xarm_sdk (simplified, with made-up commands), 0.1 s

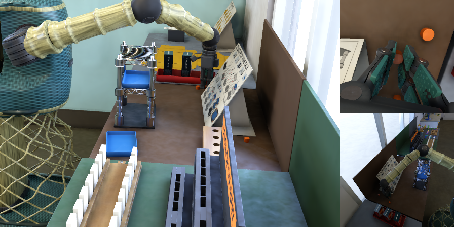R 815 130 42, 0 0 -100, 23 97 0, 15. Base. Camera 747 -2013 753, -4 93 -38, 100 6 5
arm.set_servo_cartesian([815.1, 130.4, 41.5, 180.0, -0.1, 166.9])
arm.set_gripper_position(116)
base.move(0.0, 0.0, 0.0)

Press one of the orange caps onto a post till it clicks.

arm.set_servo_cartesian([797.9, 115.5, 78.2, 180.0, -0.1, 166.9])
arm.set_gripper_position(0)
base.move(0.1, 0.0, 0.0)
